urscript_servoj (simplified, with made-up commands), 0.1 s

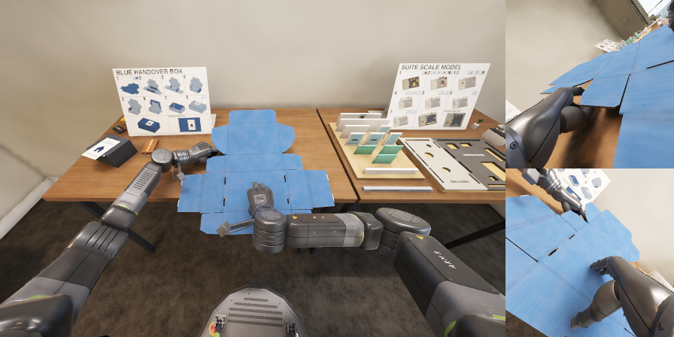R joints 59 20 -87 122 3 -94 79, 412 22 806, 26 2 -96, 94 20 26, 96, tips 16 -12 123, 21 106 124, 3 110 125, -13 107 122, -28 104 102. L joints 43 32 -28 64 107 -47 -75, 640 201 794, 39 -44 -81, -48 65 -59, 0, tips 33 -78 95, 29 -109 122, 6 -40 64, -10 -37 59, -22 -37 55. Torso joints 240. Base. Head 4 43. Camera 119 6 1326, 67 5 -74, 6 -100 -1
right: servoj([1.0262, 0.3553, -1.5152, 2.1315, 0.0568, -1.6408, 1.3874])
right: rq_move(0)
right: set_thumb([0.016, -0.012, 0.123])
right: set_index([0.021, 0.106, 0.124])
right: set_middle([0.003, 0.110, 0.125])
right: set_ring([-0.013, 0.107, 0.122])
right: set_little([-0.028, 0.104, 0.102])
left: servoj([0.7523, 0.5574, -0.4911, 1.1097, 1.8625, -0.8194, -1.3035])
left: rq_move(255)
left: set_thumb([0.033, -0.078, 0.095])
left: set_index([0.029, -0.109, 0.122])
left: set_middle([0.006, -0.040, 0.064])
left: set_ring([-0.010, -0.037, 0.059])
left: set_little([-0.022, -0.037, 0.055])
set_torso([0.240])
set_base([0.000, 0.000, 0.0000])
set_head([0.0646, 0.7477])

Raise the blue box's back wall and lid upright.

right: servoj([1.0455, 0.3473, -1.4274, 2.0823, 0.2730, -1.6306, 1.3203])
right: set_thumb([0.015, -0.012, 0.123])
right: set_middle([0.005, 0.105, 0.127])
left: servoj([0.7534, 0.5586, -0.4915, 1.1120, 1.8612, -0.8181, -1.3012])
left: set_index([0.029, -0.111, 0.121])
set_base([0.000, 0.000, -0.0001])
